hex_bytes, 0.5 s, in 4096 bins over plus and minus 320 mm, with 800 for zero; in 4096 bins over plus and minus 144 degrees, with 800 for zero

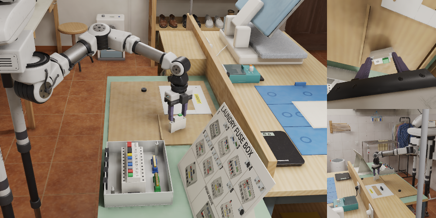R 90 802 1339, 1 100 0, 81 -1 59, 58. Base. Camera 881, 2 50 87, 100 -4 0

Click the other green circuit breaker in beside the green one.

800800822800800800D5B800800800
